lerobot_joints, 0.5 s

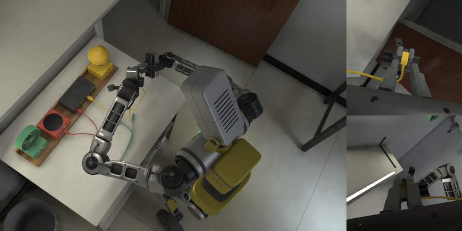R joints 39 26 -37 75 -26 58 -156, 525 -41 211, 12 92 38, -48 39 -79, 11. L joints 74 33 -63 108 -110 59 -64, 498 -21 239, 43 -68 -60, 48 -39 79, 23. Torso joints 330. Base. Camera -45 517 1516, 21 -36 -91, -70 -70 12
{"right_j1.pos": 38.5, "right_j2.pos": 25.6, "right_j3.pos": -37.4, "right_j4.pos": 74.8, "right_j5.pos": -26.1, "right_j6.pos": 58.3, "right_j7.pos": -156.2, "right_grip.pos": 10, "left_j1.pos": 74.4, "left_j2.pos": 32.8, "left_j3.pos": -63.2, "left_j4.pos": 108.2, "left_j5.pos": -109.7, "left_j6.pos": 59.2, "left_j7.pos": -64.5, "left_grip.pos": 21, "t1.pos": 330.3, "forward.pos": 0.0, "left.pos": 0.0, "turn_left.pos": 0.0}

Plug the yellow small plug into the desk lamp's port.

{"right_j1.pos": 38.5, "right_j2.pos": 25.6, "right_j3.pos": -37.4, "right_j4.pos": 74.8, "right_j5.pos": -26.1, "right_j6.pos": 58.3, "right_j7.pos": -156.2, "right_grip.pos": 0, "left_j1.pos": 73.7, "left_j2.pos": 31.1, "left_j3.pos": -64.1, "left_j4.pos": 106.6, "left_j5.pos": -111.2, "left_j6.pos": 58.2, "left_j7.pos": -64.5, "left_grip.pos": 21, "t1.pos": 330.3, "forward.pos": 0.0, "left.pos": 0.0, "turn_left.pos": 0.0}
